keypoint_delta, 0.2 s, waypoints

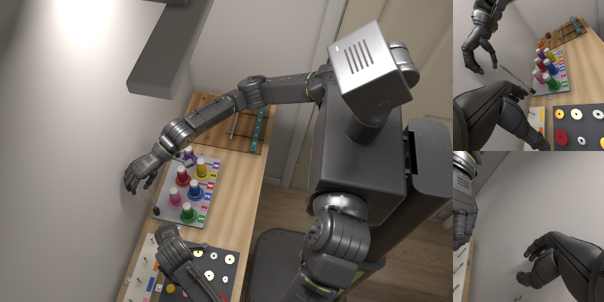R -251 931 490, -35 89 -30, -68 -46 -56, 28, tips 12 19 104, 17 59 106, 3 60 105, -11 60 102, -23 62 92. L -144 1005 353, 0 100 0, 39 0 -92, 81, tips 13 10 103, 18 -89 104, 3 -89 105, -11 -90 102, -24 -88 86. Base. Camera 1201, 0 83 56, 100 0 0

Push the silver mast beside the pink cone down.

R504501499496498498502502503t500500501i500500500m500500500l500500500 B500500500
